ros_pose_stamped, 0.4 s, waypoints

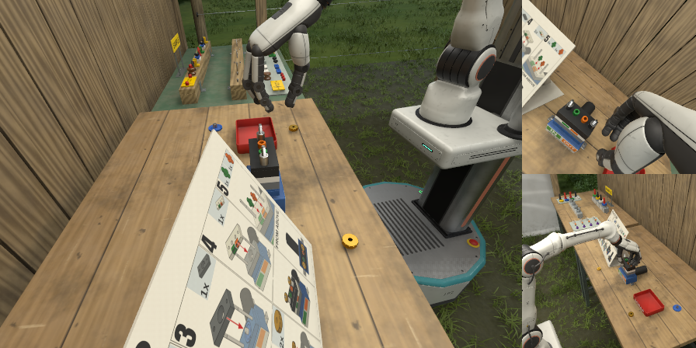R 689 164 204, -1 0 -100, 100 -2 -1, 26, tips 21 42 177, 30 90 178, 6 90 178, -18 91 173, -39 94 155. Camera 825 693 439, -12 -77 -63, -98 20 -6
pose: {position: {x: 0.6893, y: 0.1639, z: 0.2036}, orientation: {x: -0.716, y: -0.699, z: 0.004, w: 0.006}}
gripper: {position: 0.0264}
thumb: {thumb_x: 0.0215, thumb_y: 0.0425, thumb_z: 0.1767}
index: {index_x: 0.0295, index_y: 0.0900, index_z: 0.1785}
middle: {middle_x: 0.0057, middle_y: 0.0903, middle_z: 0.1778}
ring: {ring_x: -0.0176, ring_y: 0.0907, ring_z: 0.1728}
little: {little_x: -0.0392, little_y: 0.0937, little_z: 0.1553}

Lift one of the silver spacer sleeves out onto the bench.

pose: {position: {x: 0.7406, y: 0.2673, z: 0.2252}, orientation: {x: -0.714, y: -0.700, z: -0.001, w: 0.006}}
gripper: {position: 0.0267}
thumb: {thumb_x: 0.0214, thumb_y: 0.0424, thumb_z: 0.1768}
index: {index_x: 0.0295, index_y: 0.0899, index_z: 0.1780}
middle: {middle_x: 0.0057, middle_y: 0.0909, middle_z: 0.1781}
little: {little_x: -0.0392, little_y: 0.0935, little_z: 0.1553}
